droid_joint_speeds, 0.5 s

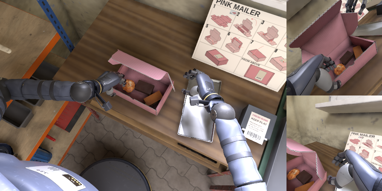R joints 57 56 -71 95 91 -22 17, 603 -164 175, 6 61 -79, 94 23 25, 42, tips 15 19 124, 21 75 126, 4 75 125, -12 76 121, -28 77 109. L joints 41 41 -68 120 15 -71 62, 491 94 95, 13 -5 -99, -97 22 -14, 41, tips 15 -18 124, 21 -75 125, 4 -75 125, -12 -75 122, -27 -77 109. Torso joints 767. Base. Camera 219 -228 981, 31 22 -93, 46 -89 -6

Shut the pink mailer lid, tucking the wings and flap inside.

[0.03, -0.03, 0.00, -0.03, 0.01, -0.06, 0.00, 0.57, 0.000, 0.000, 0.000, 0.000, 0.000, 0.000, 0.000, 0.000, 0.000, 0.000, 0.000, 0.000, 0.000, 0.000, 0.000, 0.09, 0.70, 0.24, -0.26, 1.45, 1.14, -0.71, 0.57, 0.000, 0.000, 0.000, 0.000, 0.000, 0.000, 0.000, 0.000, 0.000, 0.000, 0.000, 0.000, 0.000, 0.000, 0.000, 0.000, 0.000, 0.000, 0.000]
